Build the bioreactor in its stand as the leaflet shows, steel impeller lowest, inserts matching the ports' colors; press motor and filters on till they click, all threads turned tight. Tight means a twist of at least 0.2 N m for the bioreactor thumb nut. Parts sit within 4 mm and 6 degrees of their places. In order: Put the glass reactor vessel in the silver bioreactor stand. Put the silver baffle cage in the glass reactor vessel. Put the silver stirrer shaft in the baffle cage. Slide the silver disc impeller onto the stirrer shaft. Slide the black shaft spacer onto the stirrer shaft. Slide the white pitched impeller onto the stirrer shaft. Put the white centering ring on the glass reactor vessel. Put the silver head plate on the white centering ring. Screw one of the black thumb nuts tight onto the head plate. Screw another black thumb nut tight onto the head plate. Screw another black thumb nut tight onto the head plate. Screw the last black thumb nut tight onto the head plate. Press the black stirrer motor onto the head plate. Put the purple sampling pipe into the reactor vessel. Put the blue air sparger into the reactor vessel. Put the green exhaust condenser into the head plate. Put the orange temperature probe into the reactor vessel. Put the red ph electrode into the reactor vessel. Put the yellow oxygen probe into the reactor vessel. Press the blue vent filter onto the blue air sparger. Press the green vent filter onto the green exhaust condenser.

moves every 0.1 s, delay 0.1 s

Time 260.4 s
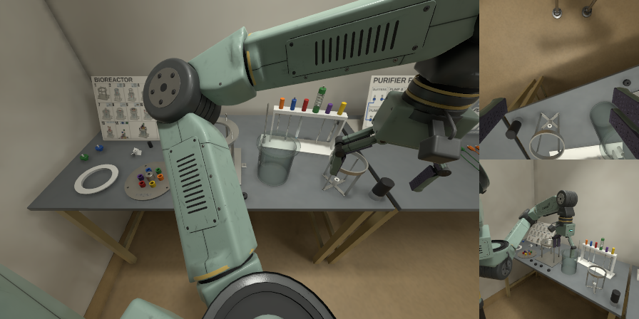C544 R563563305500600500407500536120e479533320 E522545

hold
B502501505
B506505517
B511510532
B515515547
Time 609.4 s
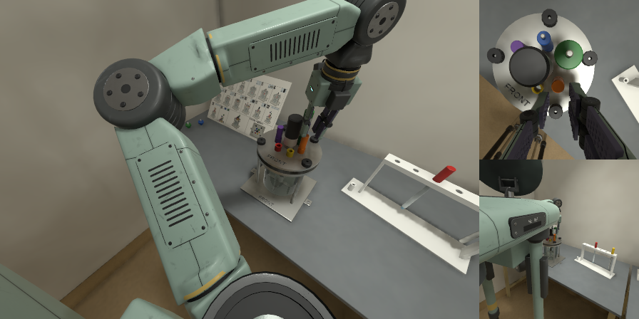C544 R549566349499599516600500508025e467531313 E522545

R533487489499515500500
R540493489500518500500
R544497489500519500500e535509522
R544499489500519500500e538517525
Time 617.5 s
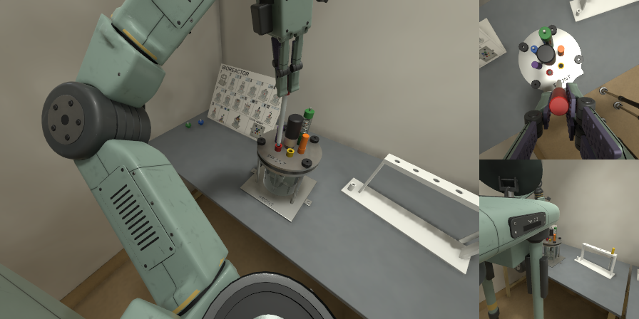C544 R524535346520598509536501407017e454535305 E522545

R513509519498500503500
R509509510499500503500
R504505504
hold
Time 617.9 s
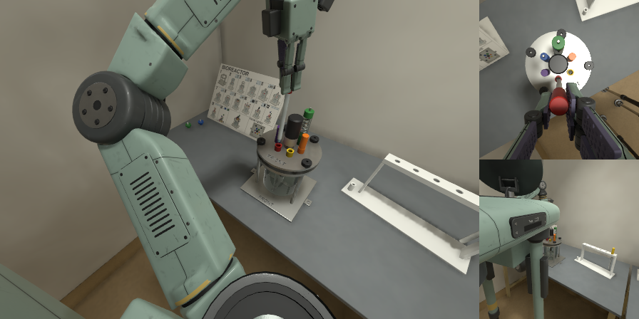C544 R529539354516599506536500407017e460534310 E522545

hold
hold
R500501500499500500500
R501502500
R501503501499500500500
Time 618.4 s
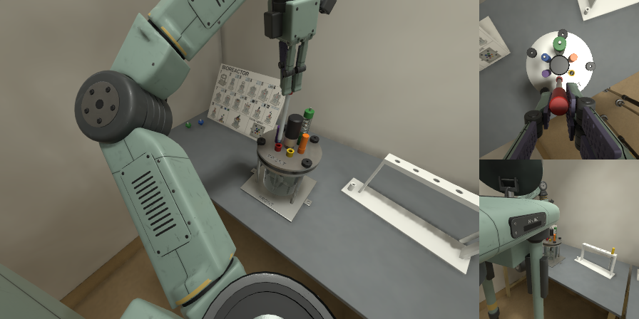C544 R529540355515599506537500407017e461534310 E522545

R501504501
R501504501499500500500
R501504500
R500504500
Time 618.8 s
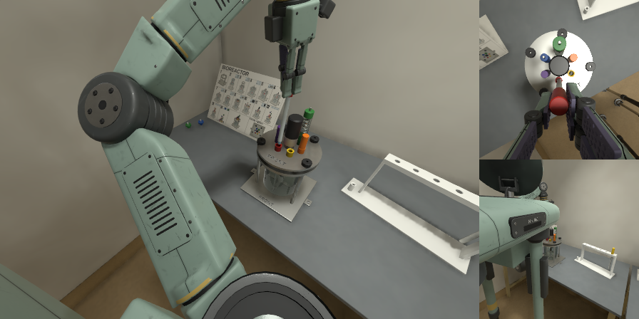C544 R529541355515599505537499407017e461535311 E522545

R499505500
R500505500
R500504500
R500502500
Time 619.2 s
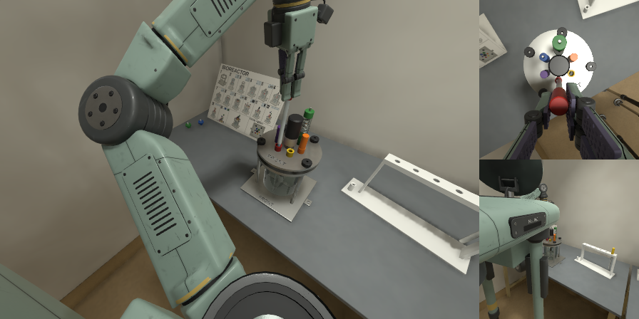C544 R529543355515599505537499407017e460536311 E522545

hold
hold
R500504500
R500509500
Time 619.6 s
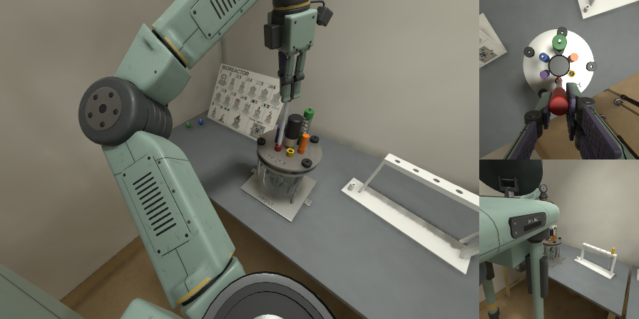C544 R529544355515599505537499407017e460536311 E522545

R500517500
R500525499
R500531500e488511497
R500533500e486504491
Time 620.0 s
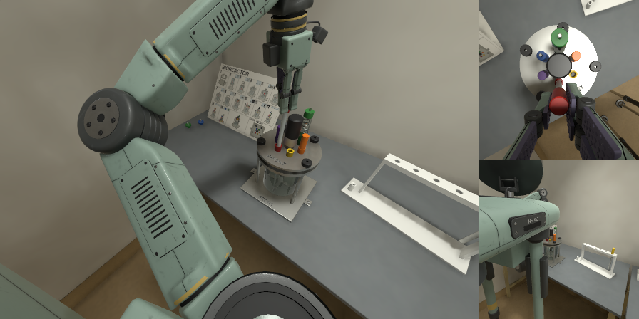C544 R530553355515599505537499407017e457540311 E522545

R500535500e486507492
R499535499
R499534500
R500531500
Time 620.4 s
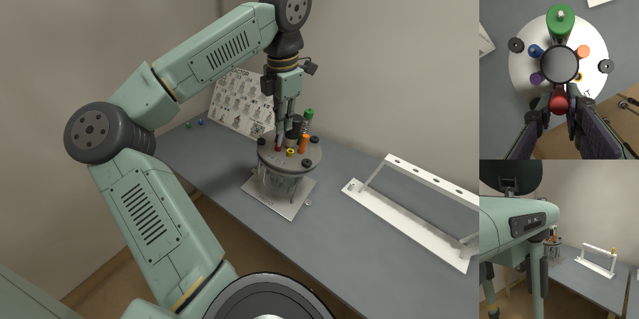C544 R529568355515599505537499407017e451545308 E522545

R500526500
R500519500
R500511500
R500507500
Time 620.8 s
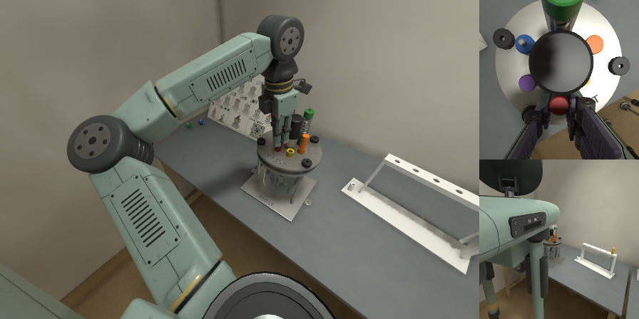C544 R529579355515599505537499407017e448551309 E522545

hold
R500501500
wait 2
R500500500500500501510
R500500500500500501508
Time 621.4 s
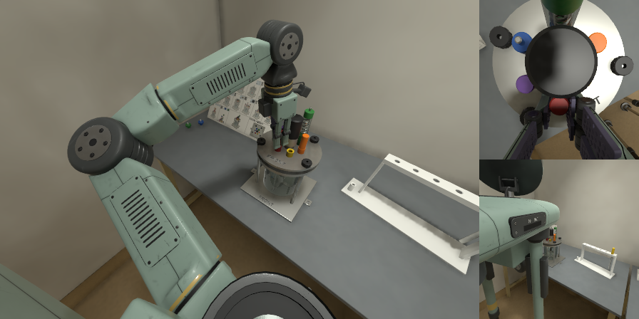C544 R529580355515599505537499407017e448551309 E522545

R500500500500500500500
hold
hold
hold
